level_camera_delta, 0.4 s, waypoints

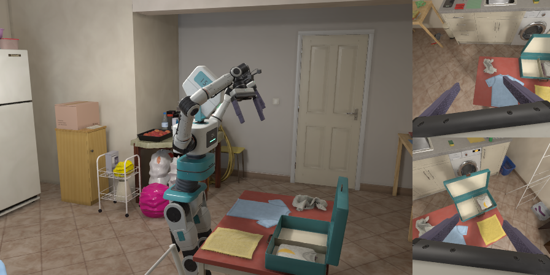R 232 288 1815, 32 85 -43, -80 0 -60, 128. L 355 274 2283, 51 86 -5, -13 1 -99, 128. Base. Camera 895, 0 21 98, 100 0 0

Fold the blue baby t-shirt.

R515646455518499514500 L481621455504511529500 B500500500
